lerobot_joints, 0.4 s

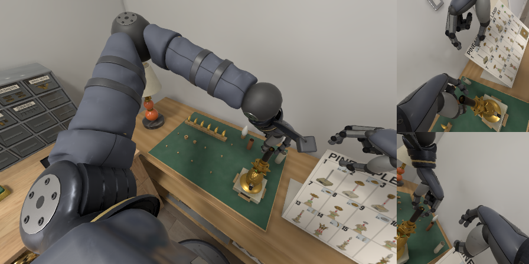R joints 113 62 -107 129 57 -27 48, 503 -94 327, 36 35 -86, 61 61 50, 39, tips 15 20 124, 24 74 125, 6 75 125, -10 40 66, -22 39 60. L joints 121 35 -110 126 73 -58 71, 457 44 266, 1 1 -100, -89 46 -1, 7, tips 5 -33 125, 26 -64 125, 7 -45 69, -10 -42 62, -22 -41 56. Torso joints 658. Base. Camera 113 51 611, 55 44 -71, 63 -78 0
{"right_j1.pos": 112.8, "right_j2.pos": 62.4, "right_j3.pos": -106.5, "right_j4.pos": 128.8, "right_j5.pos": 57.3, "right_j6.pos": -27.3, "right_j7.pos": 47.7, "right_grip.pos": 41, "right_thumb_x.pos": 14.7, "right_thumb_y.pos": 19.8, "right_thumb_z.pos": 124.0, "right_index_x.pos": 23.9, "right_index_y.pos": 73.9, "right_index_z.pos": 125.3, "right_middle_x.pos": 5.9, "right_middle_y.pos": 74.6, "right_middle_z.pos": 125.0, "right_ring_x.pos": -9.6, "right_ring_y.pos": 40.4, "right_ring_z.pos": 65.7, "right_little_x.pos": -21.6, "right_little_y.pos": 38.7, "right_little_z.pos": 59.7, "left_j1.pos": 120.6, "left_j2.pos": 35.3, "left_j3.pos": -110.3, "left_j4.pos": 125.7, "left_j5.pos": 72.9, "left_j6.pos": -58.2, "left_j7.pos": 70.9, "left_grip.pos": 7, "left_thumb_x.pos": 4.9, "left_thumb_y.pos": -32.5, "left_thumb_z.pos": 124.5, "left_index_x.pos": 25.9, "left_index_y.pos": -63.8, "left_index_z.pos": 125.5, "left_middle_x.pos": 6.6, "left_middle_y.pos": -44.8, "left_middle_z.pos": 69.2, "left_ring_x.pos": -9.9, "left_ring_y.pos": -42.0, "left_ring_z.pos": 61.7, "left_little_x.pos": -21.7, "left_little_y.pos": -41.0, "left_little_z.pos": 55.9, "t1.pos": 657.8, "forward.pos": 0.0, "left.pos": 0.0, "turn_left.pos": 0.0}

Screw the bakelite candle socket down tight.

{"right_j1.pos": 112.8, "right_j2.pos": 62.4, "right_j3.pos": -106.5, "right_j4.pos": 128.8, "right_j5.pos": 57.3, "right_j6.pos": -27.3, "right_j7.pos": 47.7, "right_grip.pos": 41, "right_thumb_x.pos": 13.9, "right_thumb_y.pos": 20.3, "right_thumb_z.pos": 124.1, "right_index_x.pos": 23.9, "right_index_y.pos": 74.4, "right_index_z.pos": 125.3, "right_middle_x.pos": 5.9, "right_middle_y.pos": 74.4, "right_middle_z.pos": 125.0, "right_ring_x.pos": -9.7, "right_ring_y.pos": 40.4, "right_ring_z.pos": 65.8, "right_little_x.pos": -21.5, "right_little_y.pos": 38.8, "right_little_z.pos": 59.7, "left_j1.pos": 120.6, "left_j2.pos": 35.3, "left_j3.pos": -110.2, "left_j4.pos": 125.7, "left_j5.pos": 72.9, "left_j6.pos": -58.2, "left_j7.pos": 71.0, "left_grip.pos": 0, "left_thumb_x.pos": 17.3, "left_thumb_y.pos": -39.9, "left_thumb_z.pos": 122.7, "left_index_x.pos": 17.0, "left_index_y.pos": -55.8, "left_index_z.pos": 123.5, "left_middle_x.pos": 6.6, "left_middle_y.pos": -44.9, "left_middle_z.pos": 68.5, "left_ring_x.pos": -9.9, "left_ring_y.pos": -42.0, "left_ring_z.pos": 61.8, "left_little_x.pos": -21.1, "left_little_y.pos": -41.0, "left_little_z.pos": 55.0, "t1.pos": 657.8, "forward.pos": 0.0, "left.pos": 0.0, "turn_left.pos": 0.0}
